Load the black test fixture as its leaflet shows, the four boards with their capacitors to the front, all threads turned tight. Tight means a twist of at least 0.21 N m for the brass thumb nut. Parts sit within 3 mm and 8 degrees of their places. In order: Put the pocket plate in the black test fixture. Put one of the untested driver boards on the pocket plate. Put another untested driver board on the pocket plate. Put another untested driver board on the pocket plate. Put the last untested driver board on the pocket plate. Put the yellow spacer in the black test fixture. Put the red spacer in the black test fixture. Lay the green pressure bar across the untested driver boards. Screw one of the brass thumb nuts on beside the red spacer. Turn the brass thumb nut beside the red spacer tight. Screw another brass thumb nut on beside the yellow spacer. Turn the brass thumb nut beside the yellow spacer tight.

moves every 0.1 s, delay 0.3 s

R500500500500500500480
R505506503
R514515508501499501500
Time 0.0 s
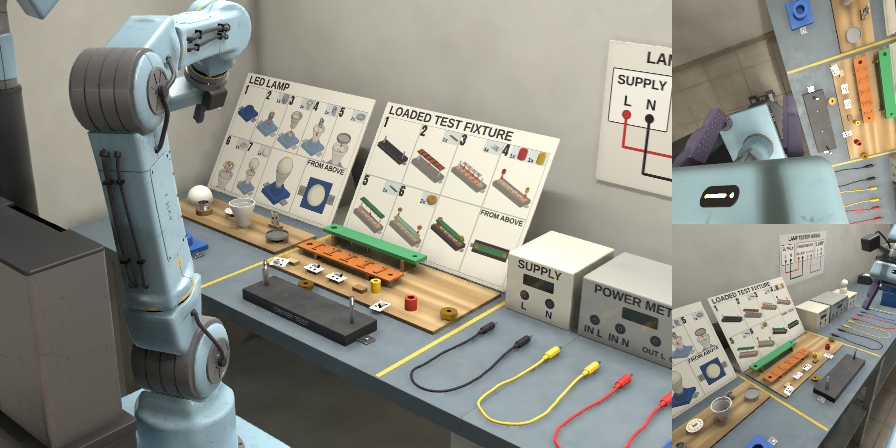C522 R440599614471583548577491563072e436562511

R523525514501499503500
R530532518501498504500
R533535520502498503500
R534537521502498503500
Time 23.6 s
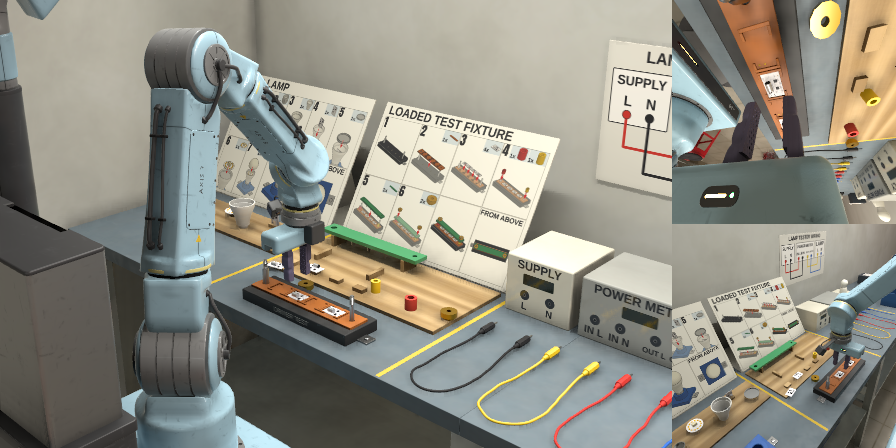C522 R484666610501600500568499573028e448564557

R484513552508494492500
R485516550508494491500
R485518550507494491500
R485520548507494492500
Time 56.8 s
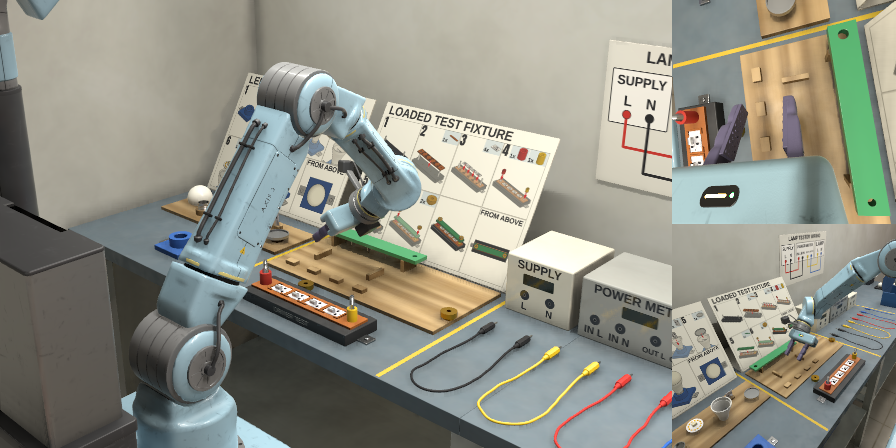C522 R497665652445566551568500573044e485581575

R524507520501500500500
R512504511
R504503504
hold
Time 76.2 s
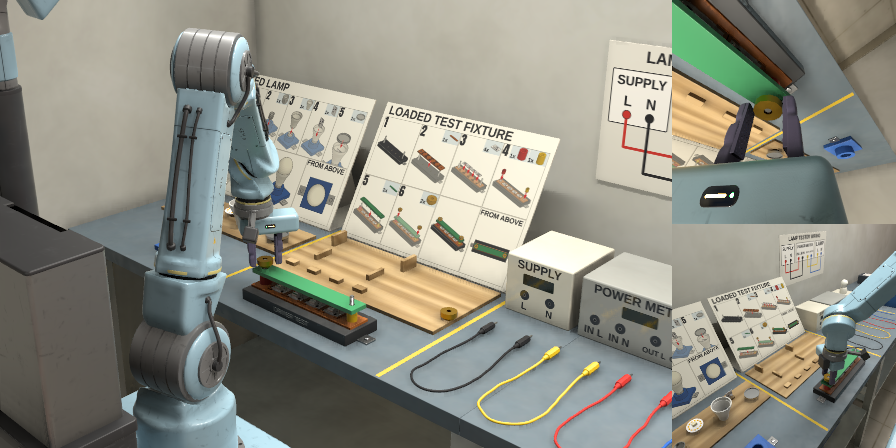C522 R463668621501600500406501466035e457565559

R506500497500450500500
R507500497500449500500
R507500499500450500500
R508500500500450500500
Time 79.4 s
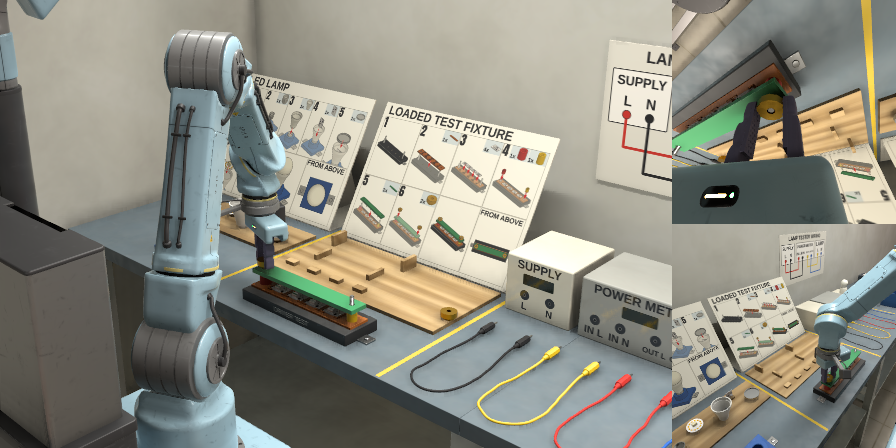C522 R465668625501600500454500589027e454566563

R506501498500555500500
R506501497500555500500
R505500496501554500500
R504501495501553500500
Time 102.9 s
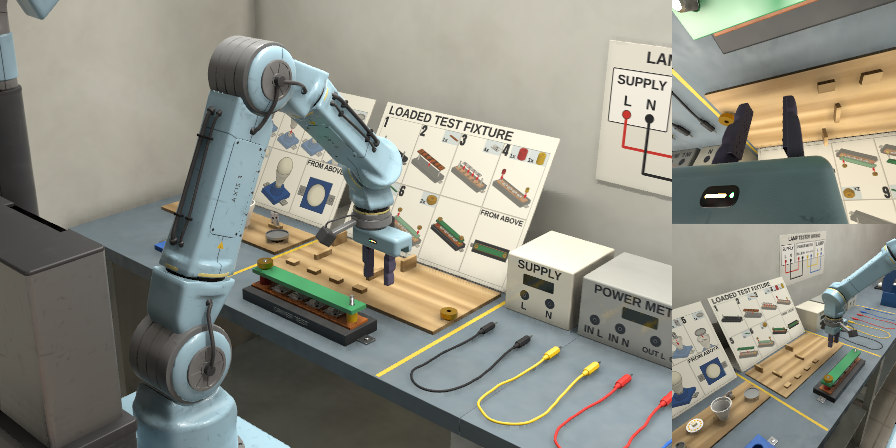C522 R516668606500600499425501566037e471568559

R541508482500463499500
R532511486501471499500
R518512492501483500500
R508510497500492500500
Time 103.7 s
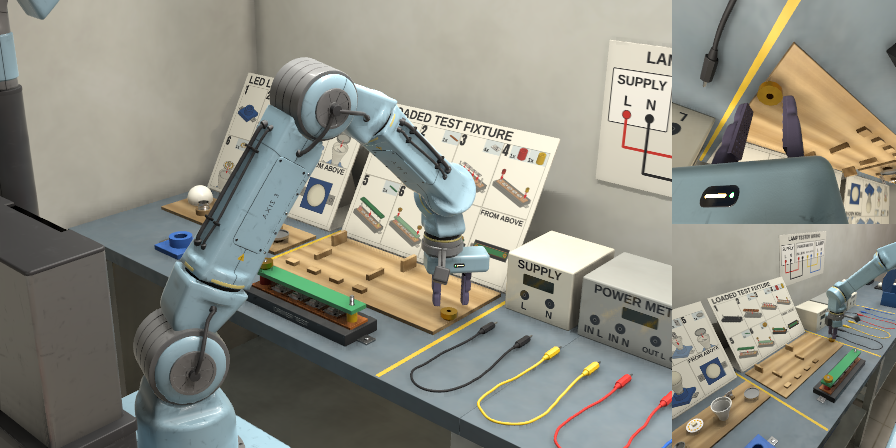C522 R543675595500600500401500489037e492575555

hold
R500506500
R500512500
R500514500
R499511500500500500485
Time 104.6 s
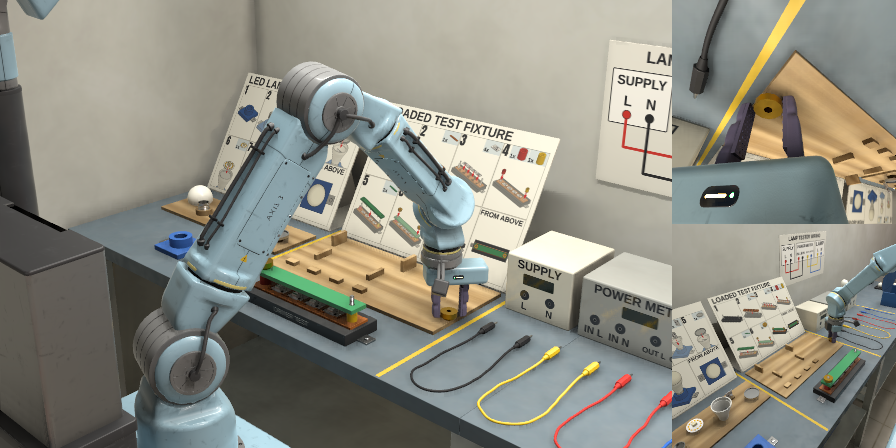C522 R543681595500600499401500489030e494577557

R501501500500500500492
hold
hold
hold
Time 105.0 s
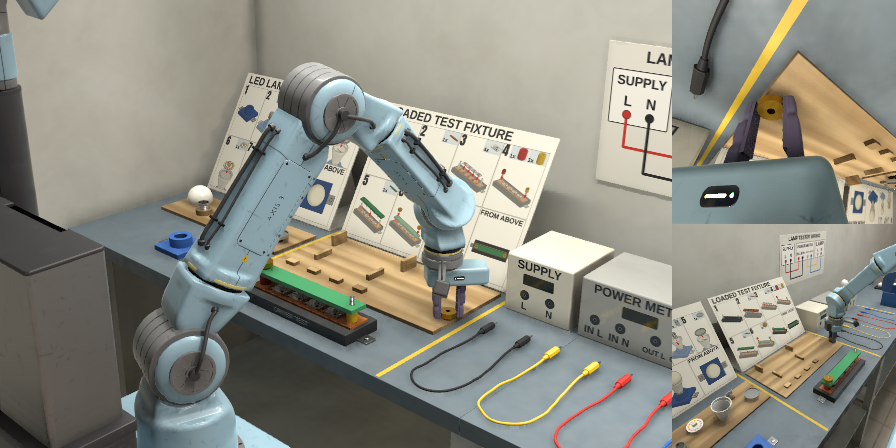C522 R543681595500600500401500489027e495578557

R500492500
R498483500500498500500
R489478497500489500500
R479478492500478500500
R467479488500466500500
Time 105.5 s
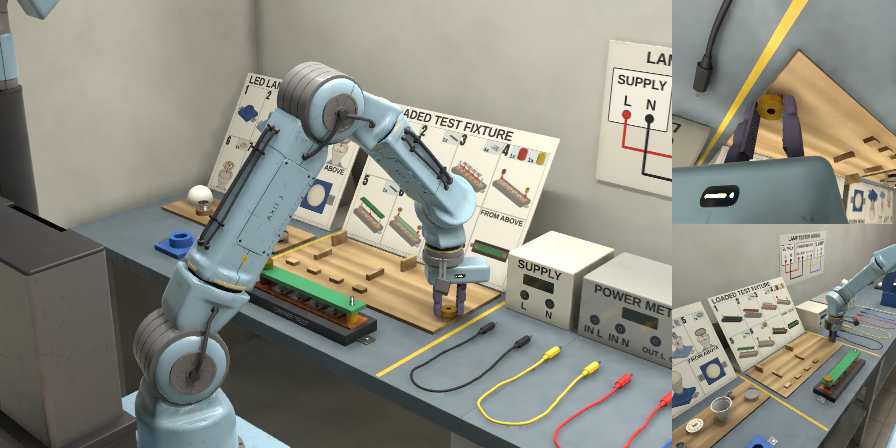C522 R543679595500600499401500488027e494577556

R459481486500457500500
R455483486500454500500
R456484486500454501500
R456484485500454501500
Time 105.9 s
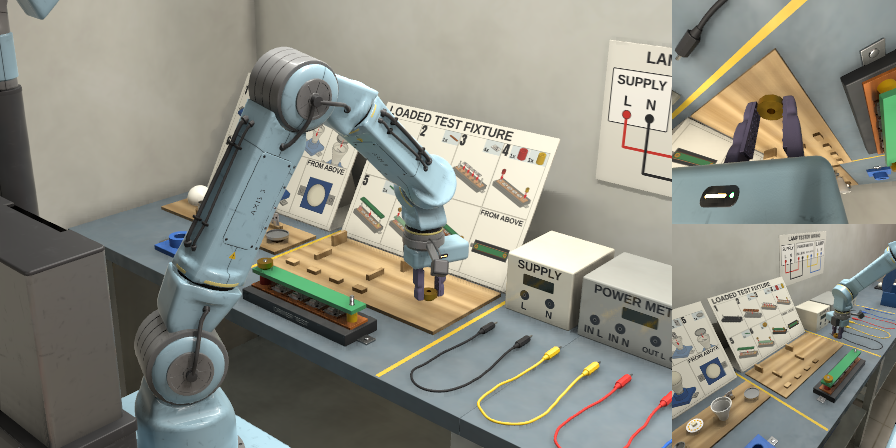C522 R532670591501600500413500450027e485571550

R459485486500457501500
R467493489500466500500
R477502492500476500500
R488506496500487501500
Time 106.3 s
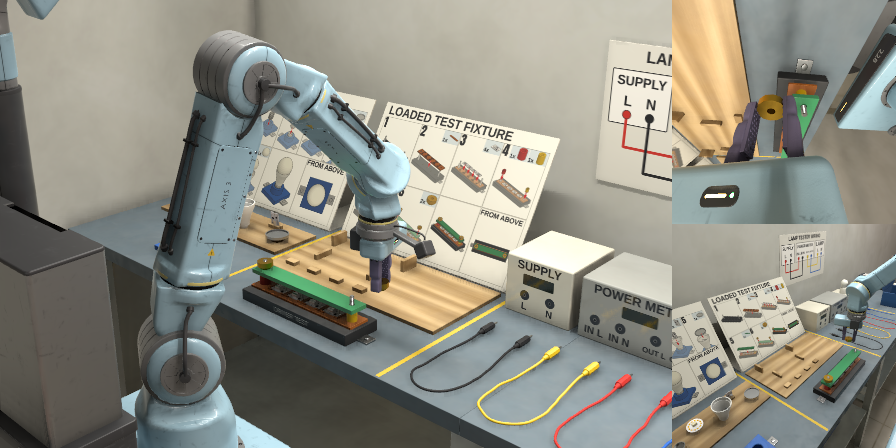C522 R513663584500600500465500406027e469563541

R496505499
R500504500
R500503500
hold
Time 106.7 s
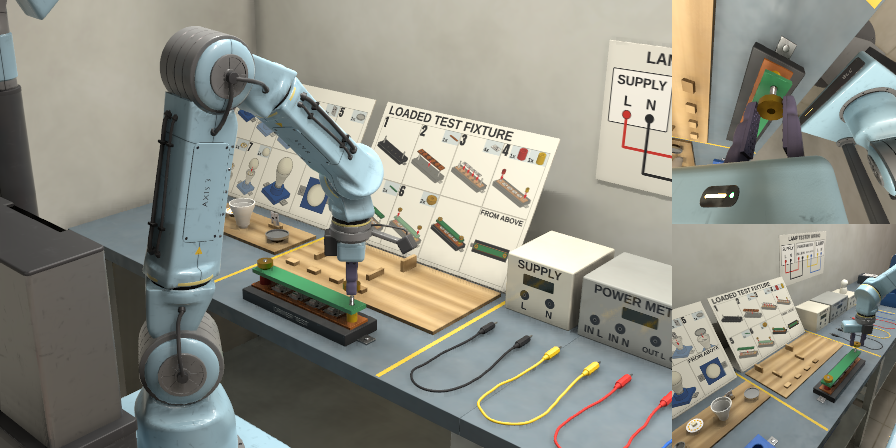C522 R505663581500600500494500400027e459561538

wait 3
R500501500
R500503500
R500505500
R500506500
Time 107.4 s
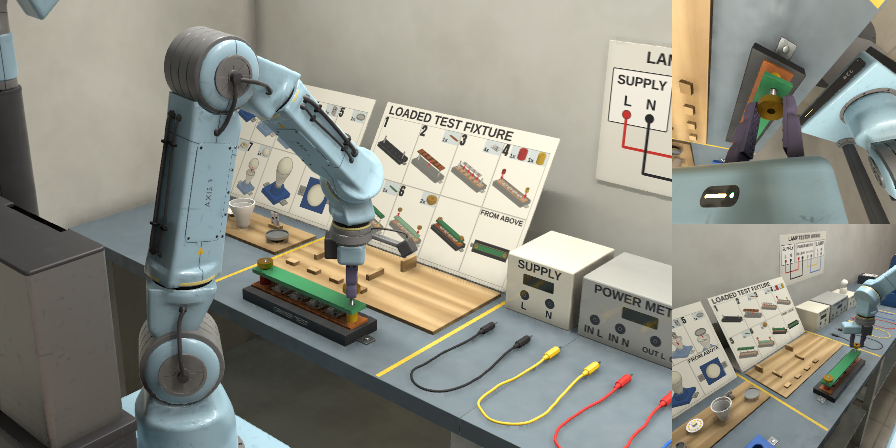C522 R505664581500600500494500400027e460561538

R500506500
R501505500
R501505500
R500503500
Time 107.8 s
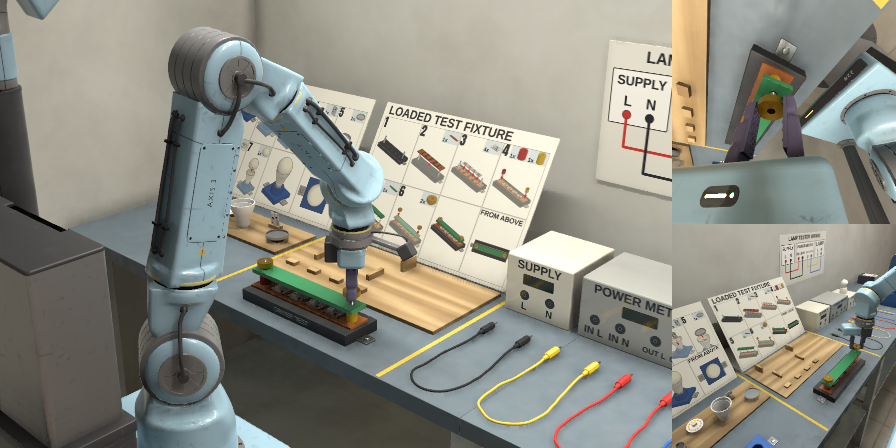C522 R505666581500600500494500400027e461562539

hold
hold
R498501501500521500490
R495500501500542500500
R495500502500549500500
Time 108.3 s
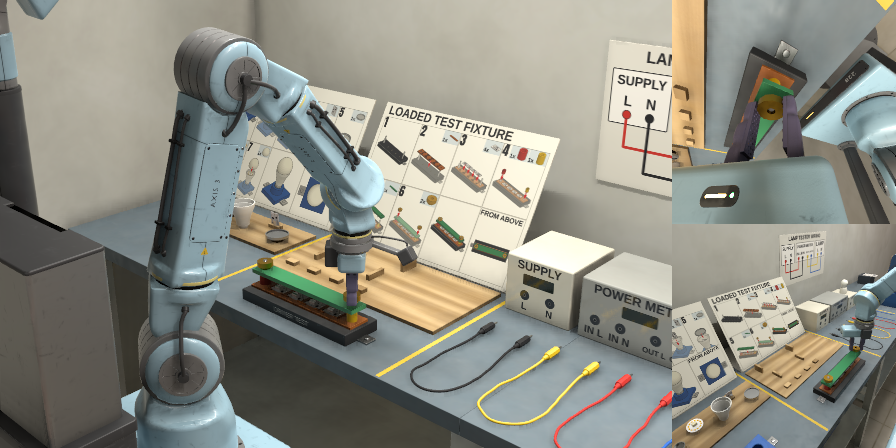C522 R505668581500600500494500400027e463562539

R496500503500548500500
R496500504500548500500
R497500505500548500500
R498500505500547500500
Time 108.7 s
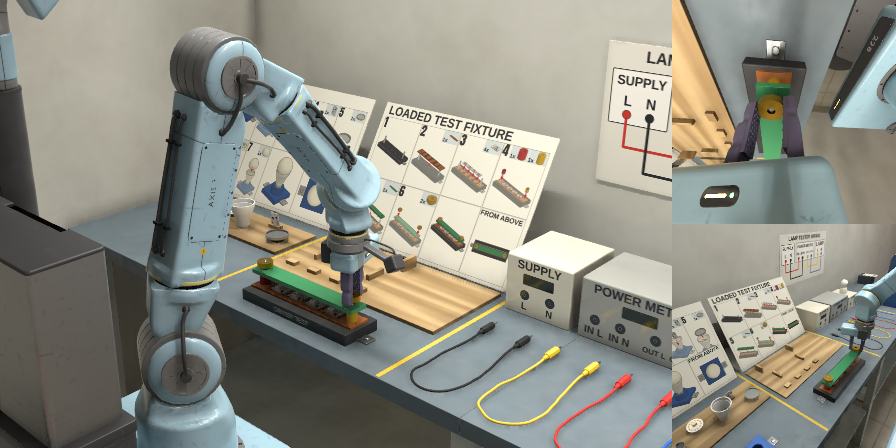C522 R504668582500600500448500415027e461562539

R499500505500547500500
R500500506500548500500
R501500506500549500500
R502500506500548500500
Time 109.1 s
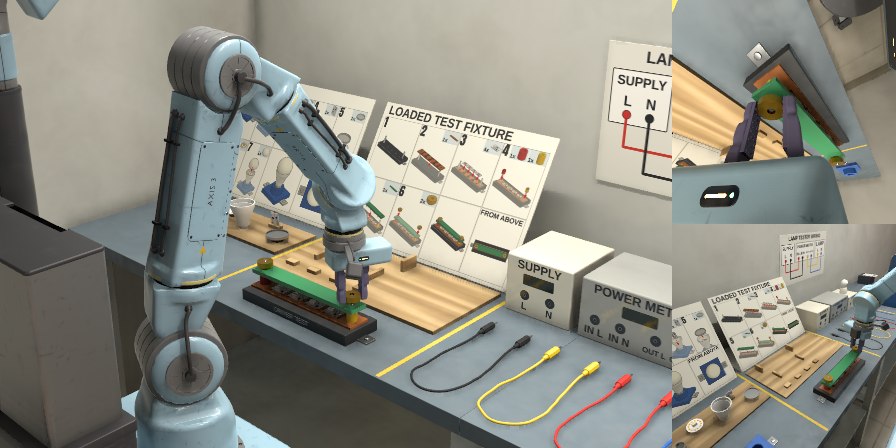C522 R502668583500600500407500462027e460562541

R503500505500548500500
R504500505500548500500
R504500504500547500500
R505500503500548500500
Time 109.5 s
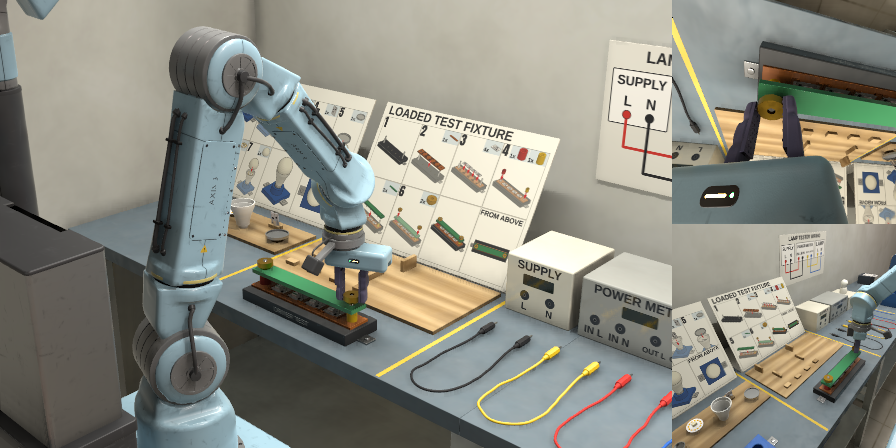C522 R502668586501600500409501541027e461562542

R506500502500550500500
R506500501500552500500
R506500500500552500500
R506500499500552500500e504501500
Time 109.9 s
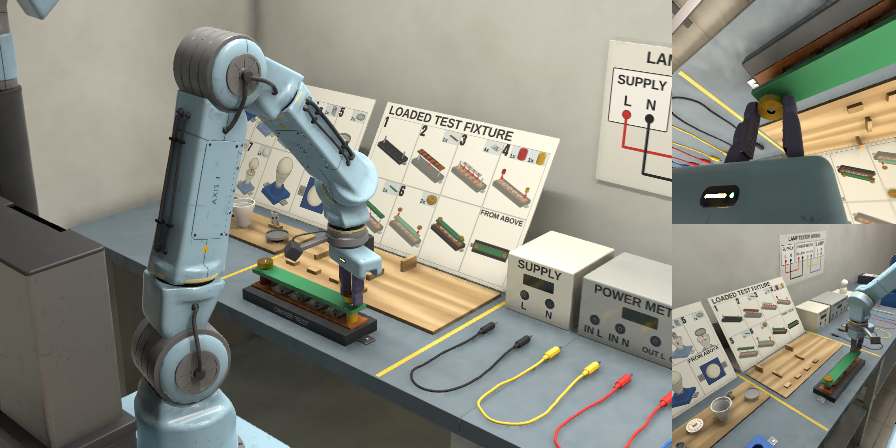C522 R504668588501600500459501591027e462562544

R506500498500552500500
R506500497500553500500
R505500496500551500500
R504500495500553500500
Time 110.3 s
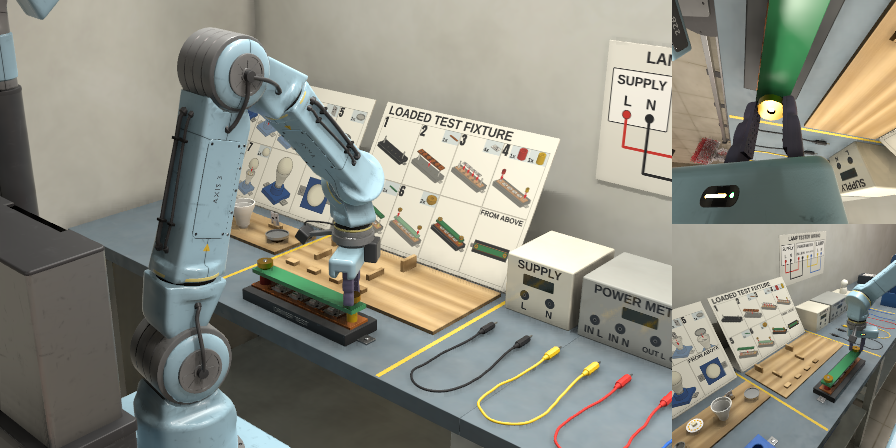C522 R506668588501600499525501597027e463563545

R503500494500553500500
R501500494500551500500
R500500494500551500500
R499500494500552500500
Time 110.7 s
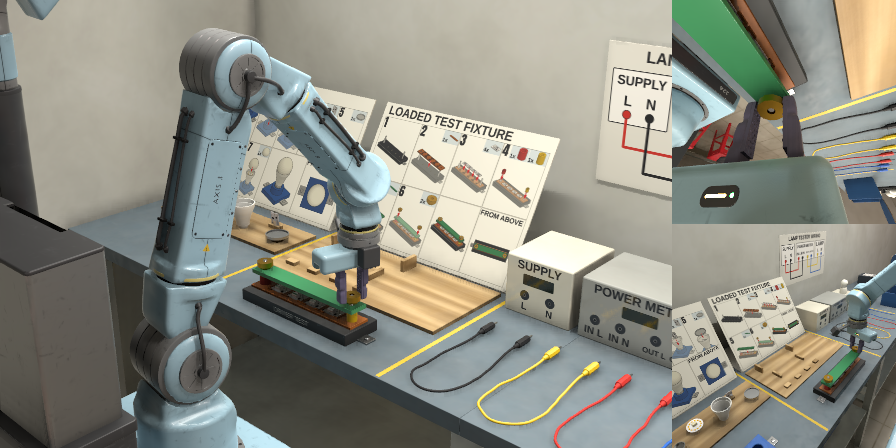C522 R508668586500600499592500540027e463563546

R498500494500551500500
R498500496500540500500
R499500498500521500500
hold
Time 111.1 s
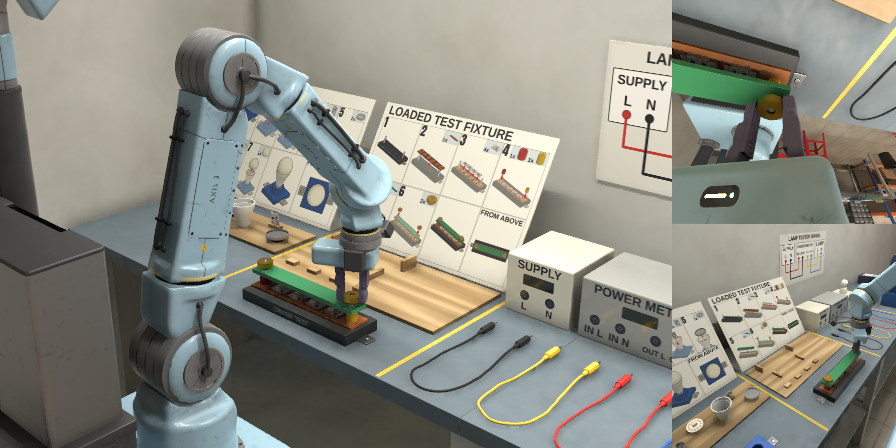C522 R508668584500600499593500464027e462563546

hold
R500500500500500500510
R500500500500500500508
hold
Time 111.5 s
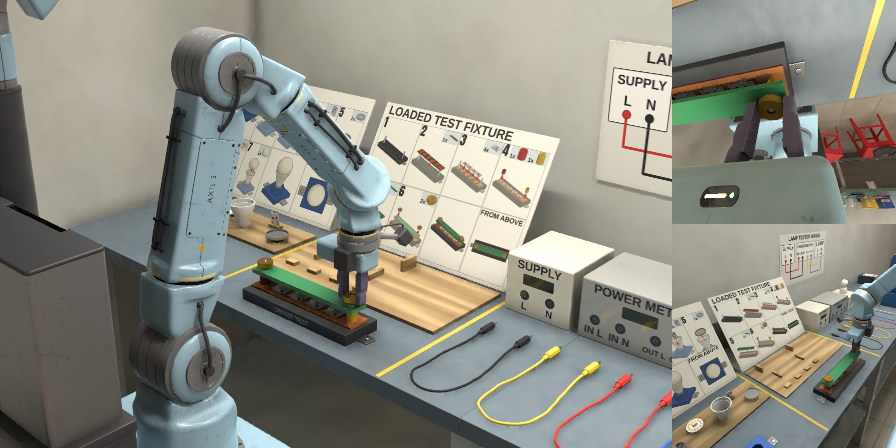C522 R508668582500600500573500432027e461563545

hold
R500500500500497500500
R502500501500481500500
R505500503500461499500
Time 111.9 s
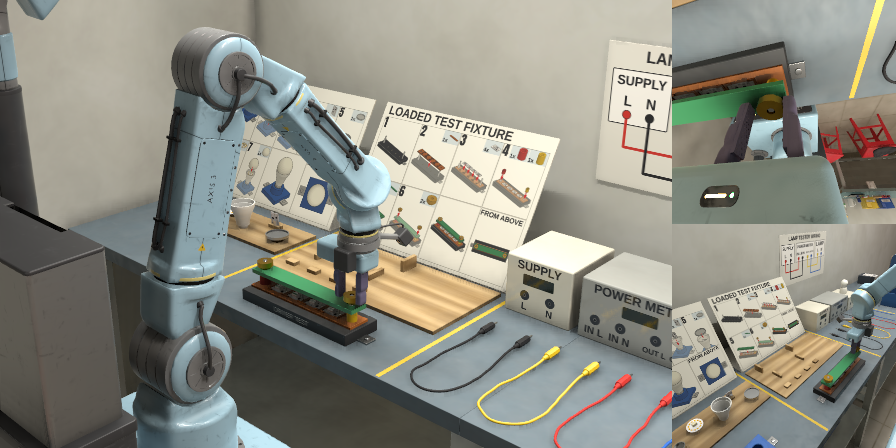C522 R508668582500600500573500432035e461563545

R505500505500451499500
R503500506500449500500
R500501507500449500500
R499501508500449500500
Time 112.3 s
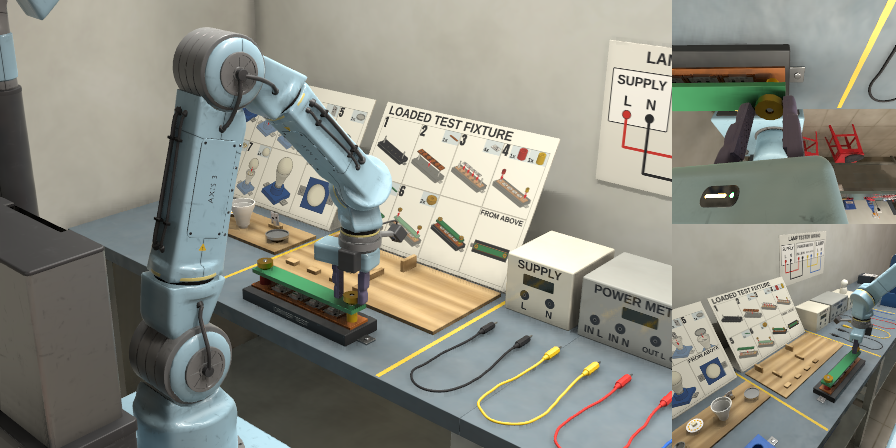C522 R509668583500600499590500456035e461563546

R497500508500448500500
R496500507500446500500
R495499505500447500500
R494500504499447500500
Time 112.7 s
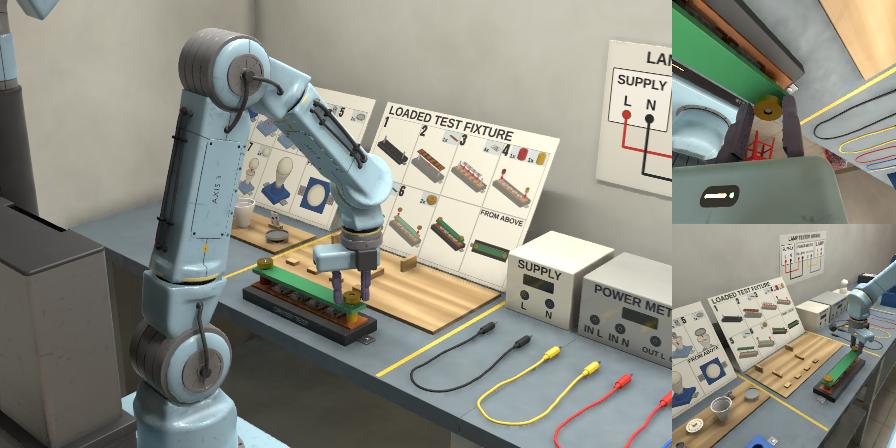C522 R509668586501600500595499532035e463563546

R493500503500448500500
R493500502500449500500
R493500500500450500500
R493500499500450500500
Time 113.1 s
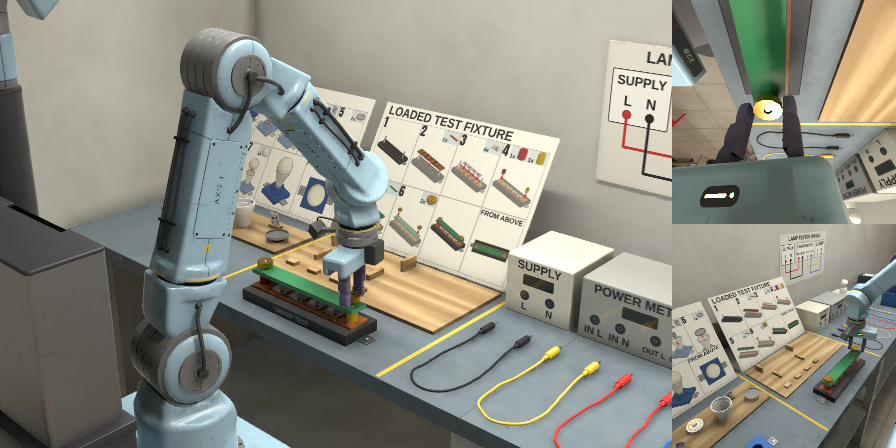C522 R507668588501600500541500591035e463563546

R493500497500450500500
R494500496500449499500
R495500495500450499500
R495500494500451500500
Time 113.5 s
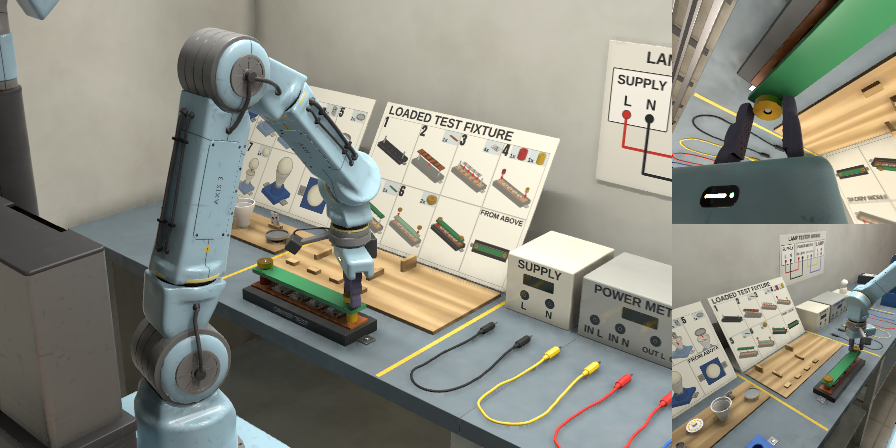C522 R504668589500600500467500594035e463563545

R497500494500453500500
R498500494500452500500
R499500493499453500500
R501500493500453500500
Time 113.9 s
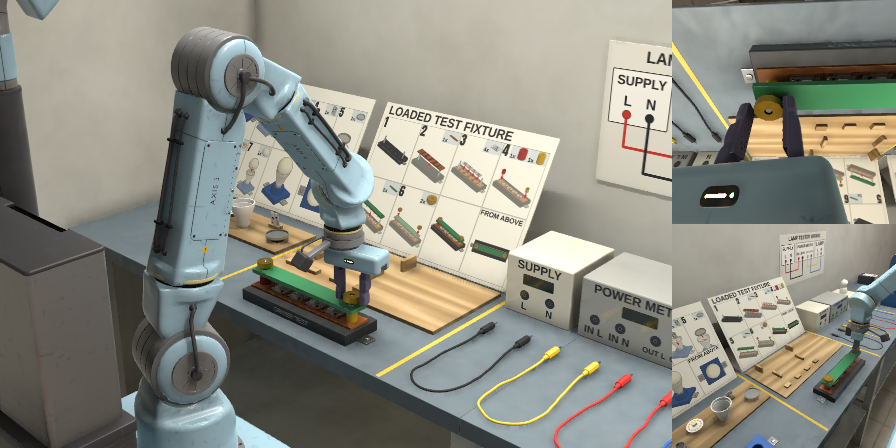C522 R502668586500600500411500546035e461562542

R502500494500453500500
R503500494500455500500
R504500494500453500500
R504500495500454500500e504500495
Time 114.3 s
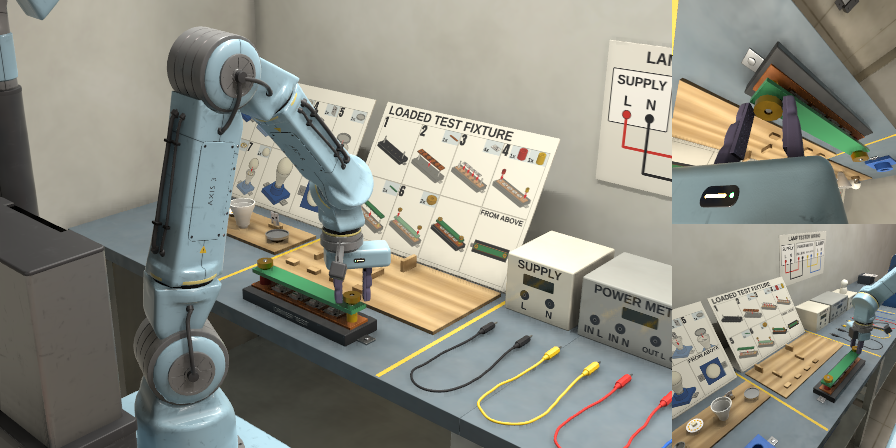C522 R501668584500600500403500475035e460562541

R505500496500454500500
R507500497500453500500
R507500499500452500485
R505500500500466500500
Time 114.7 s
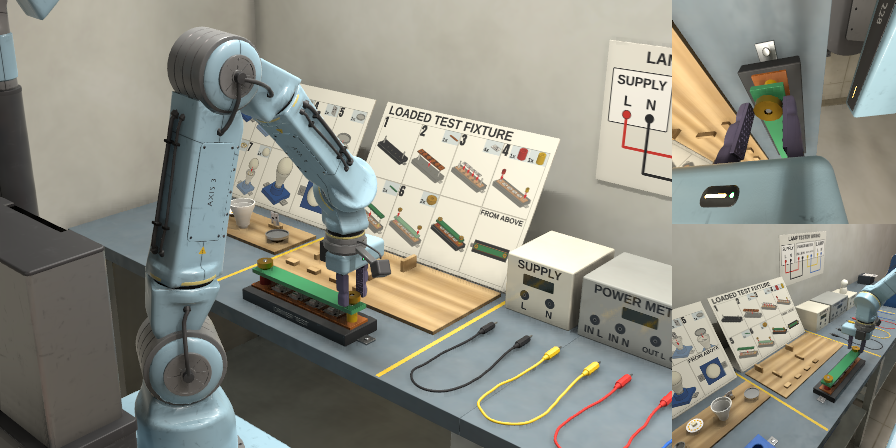C522 R503668581500600499442499419035e461562539

R502500502
R500500501500498500500
R499500500
hold
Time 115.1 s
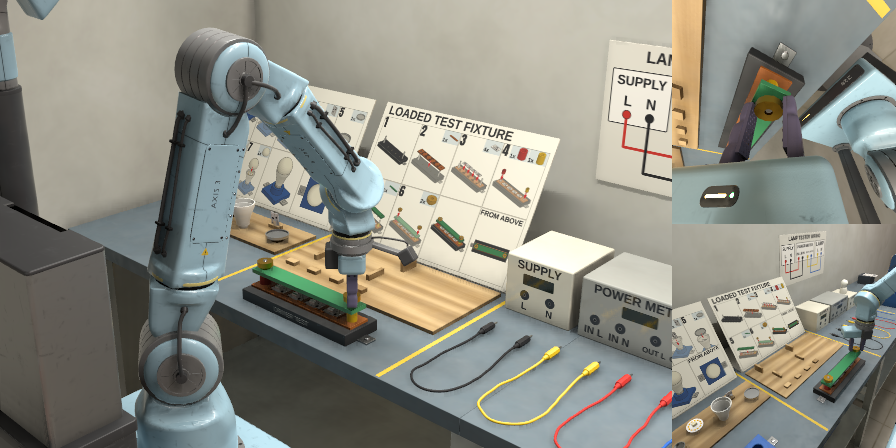C522 R506668581501600499502499400029e463562539

hold
R497500500500515500490
R495500500500535500500
R494500501500546500500
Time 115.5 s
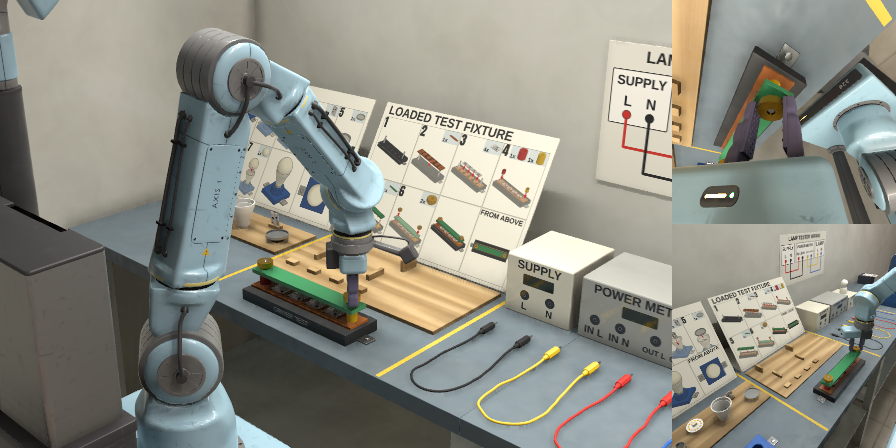C522 R506668581501600499504499400027e464562539

R494500503500549500500
R494500504501550500500
R495500505501550500500
R496500505500548500500
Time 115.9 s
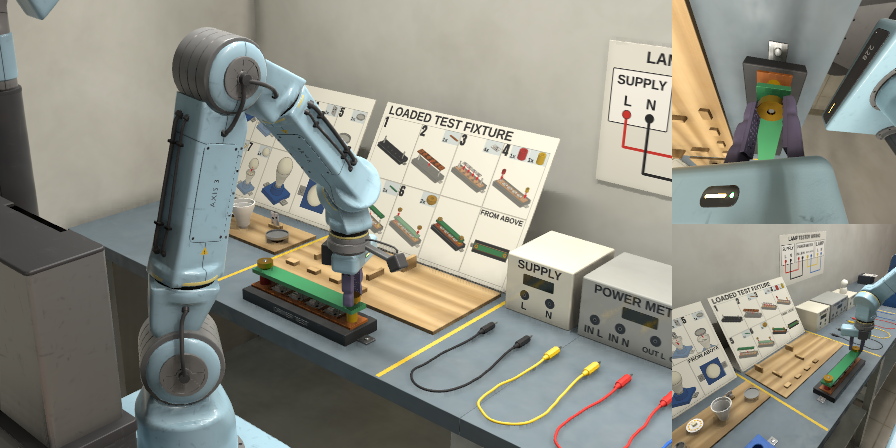C522 R504668582501600499455500411027e462562539

R497500506500548500500
R498500506501547500500
R500500507501547500500
R501500507500548500500
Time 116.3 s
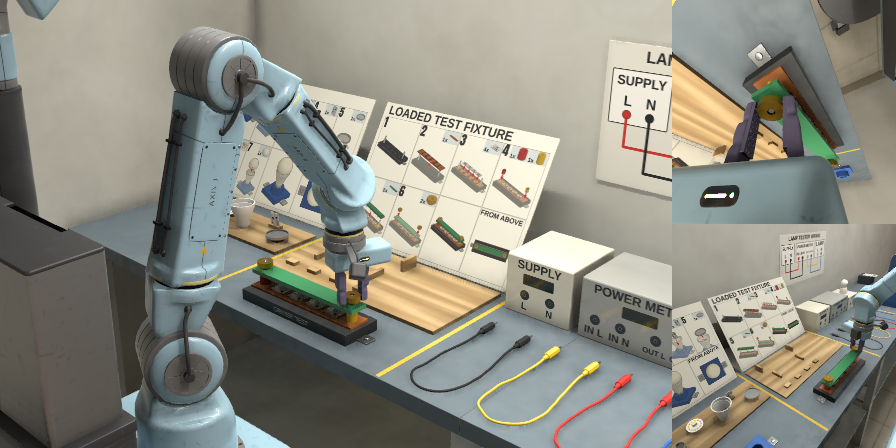C522 R502668583500600499406500465027e461562540

R502500507500549500500
R503500506501548500500
R504500506501549500500
R505500505500549500500
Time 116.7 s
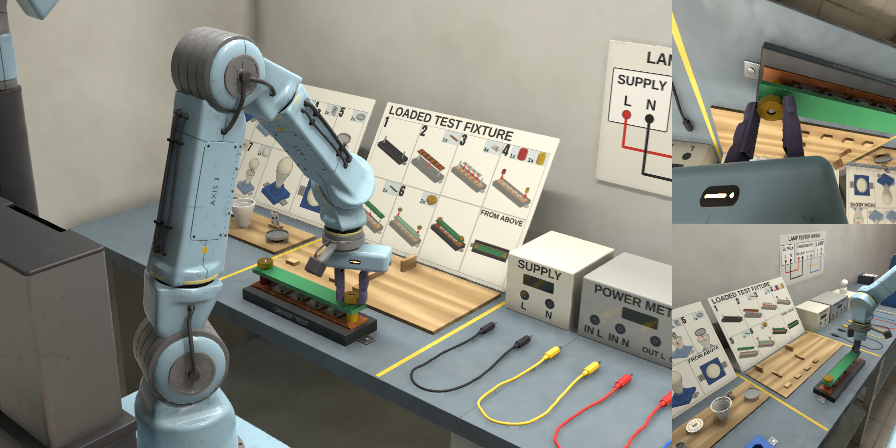C522 R502668586500600499406501535027e461562542

R506500504500550500500
R507500503501551500500
R507500501500550500500
R507500500500552500500
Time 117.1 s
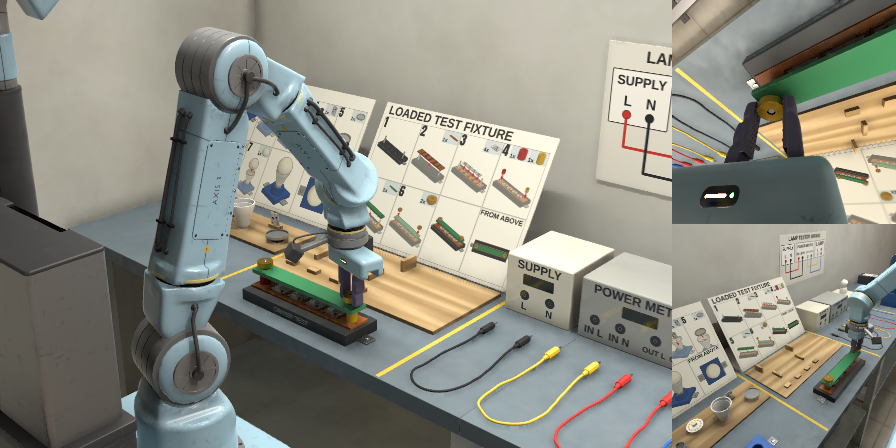C522 R503669588500600499455501590027e462563544

R507500499500552499500
R507500497500553500500
R506500496500554500500
R505500495500554500500
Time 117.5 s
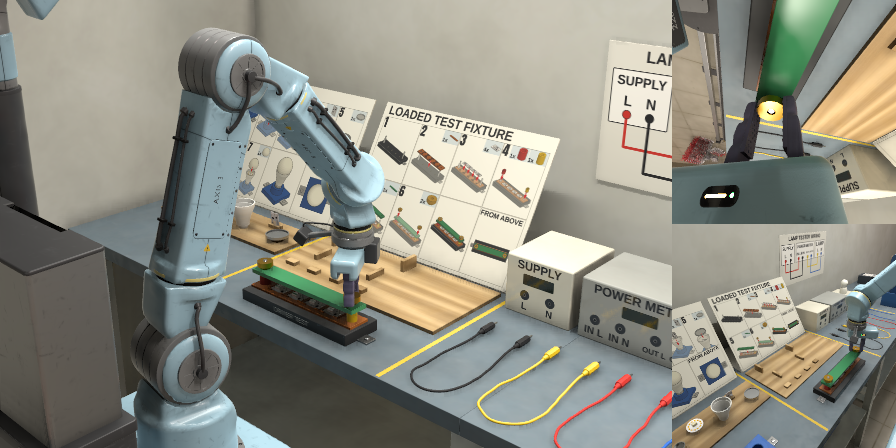C522 R506669588500600499530500595027e463563546

R504500494500554500500
R503500493500552500500e499499497
R502500493500552500500e499499496
R500500493500552500500
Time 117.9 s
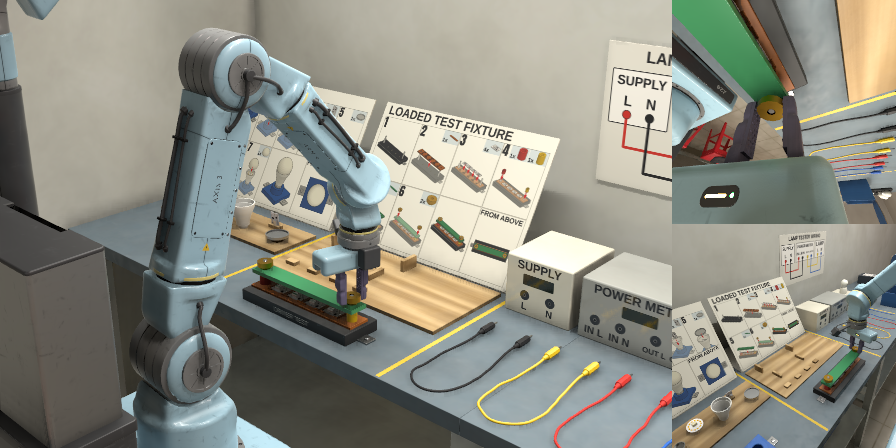C522 R508669587500600500585500553027e463563547

R499500493500551500500
R498500494500549500500
R498500495500535500500
R499500498500515500500
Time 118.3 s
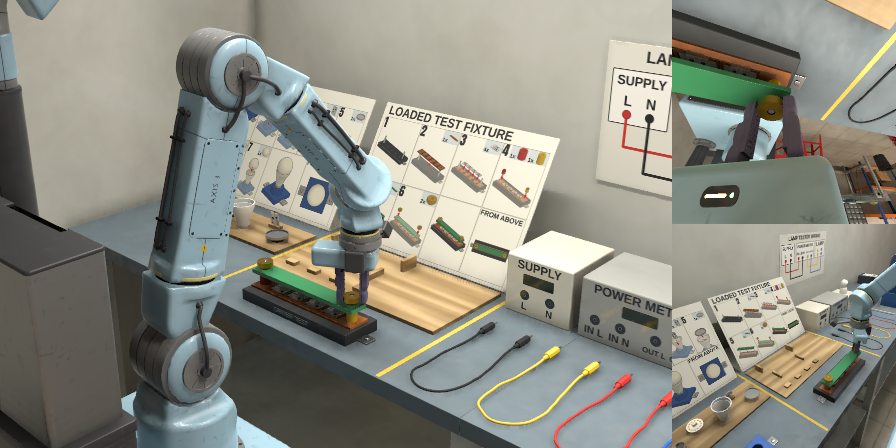C522 R508669584500600500594500467027e462563546

hold
hold
R500500499500500500510
R500500499500500500508
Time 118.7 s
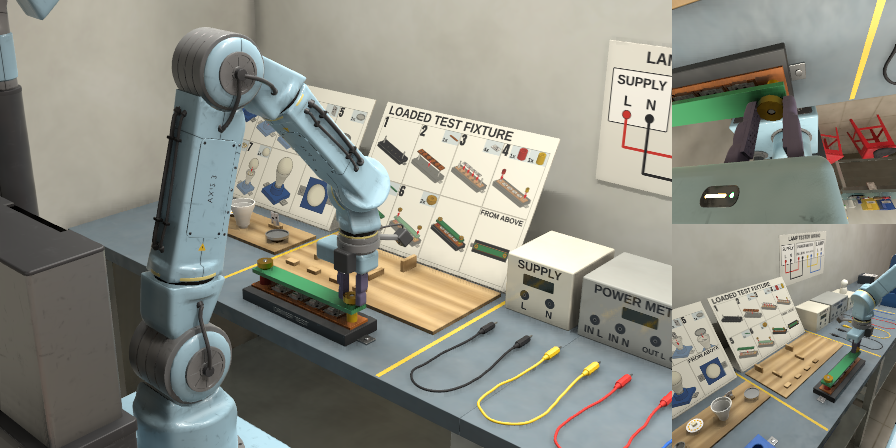C522 R508669583500600500573500432027e461563545

hold
hold
R501500501500493500500
R503500502500475500500
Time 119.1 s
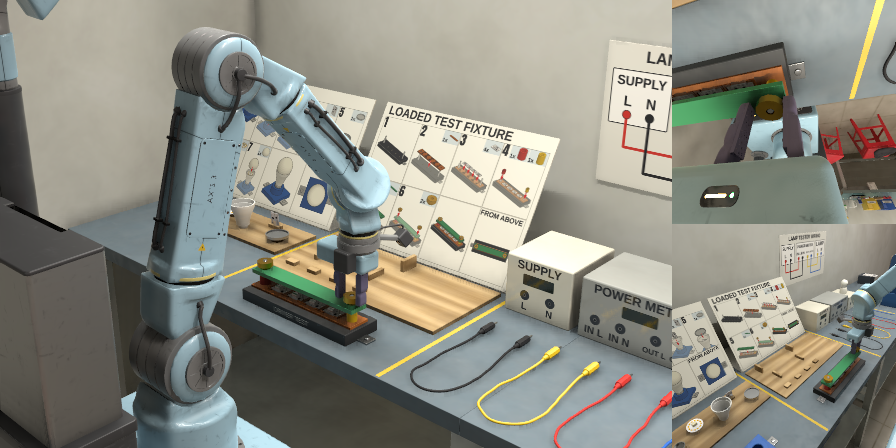C522 R508669582500600500573500432035e461563545

R505500503500459500500
R504500505500452500500
R502500507500451500500
R500500507500449500500
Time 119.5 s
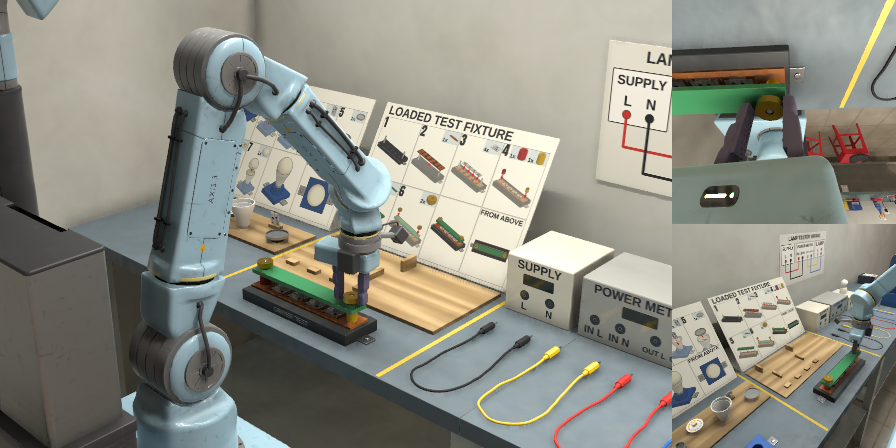C522 R509669583500600500588500453035e461563546

R498500507500448500500
R497500507500448499500
R496500507500448499500
R495500505500448500500
